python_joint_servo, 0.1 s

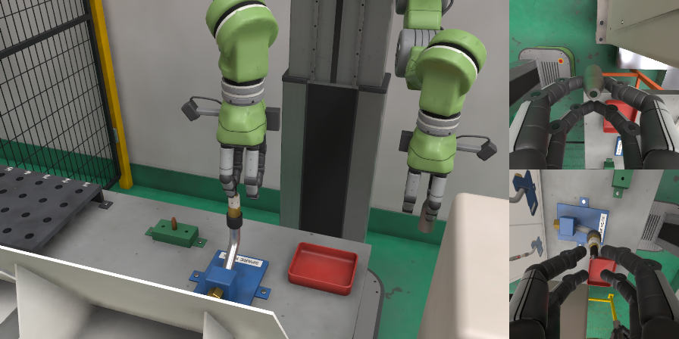R joints -21 11 66 36 118 150 -51, 549 -22 191, 0 -1 -100, -99 -16 0, 17, tips 18 -16 146, 18 16 147, -18 16 146, -18 -16 146. L joints 8 -33 79 67 118 150 -69, 429 246 126, 0 0 -100, 100 0 0, 19, tips 18 16 145, 18 -19 145, -18 -4 145, -18 5 145. Torso joints 814. Base. Camera 1146 204 627, -80 -28 -54, -33 95 -1
right.servo_j([-0.361, 0.194, 1.161, 0.628, 2.053, 2.621, -0.889])
right.gripper.move(0.017)
right.move_thumb(0.018, -0.016, 0.146)
right.move_index(0.018, 0.016, 0.147)
right.move_middle(-0.018, 0.016, 0.146)
right.move_ring(-0.018, -0.016, 0.146)
left.servo_j([0.138, -0.575, 1.387, 1.170, 2.065, 2.616, -1.211])
left.gripper.move(0.019)
left.move_thumb(0.018, 0.016, 0.145)
left.move_index(0.018, -0.019, 0.145)
left.move_middle(-0.018, -0.004, 0.145)
left.move_ring(-0.018, 0.005, 0.145)
torso.move(0.814)
base.move(0.000, 0.000, 0.000)

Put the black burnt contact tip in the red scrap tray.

right.servo_j([-0.352, 0.237, 1.129, 0.616, 2.058, 2.617, -0.396])
right.move_thumb(0.018, -0.017, 0.146)
right.move_index(0.018, 0.017, 0.147)
right.move_ring(-0.018, -0.017, 0.146)
left.servo_j([0.138, -0.581, 1.405, 1.163, 2.055, 2.626, -1.220])
left.gripper.move(0.004)
left.move_thumb(0.018, -0.017, 0.126)
left.move_index(0.017, 0.029, 0.109)
left.move_middle(-0.018, 0.039, 0.106)
left.move_ring(-0.018, -0.039, 0.106)
torso.move(0.811)
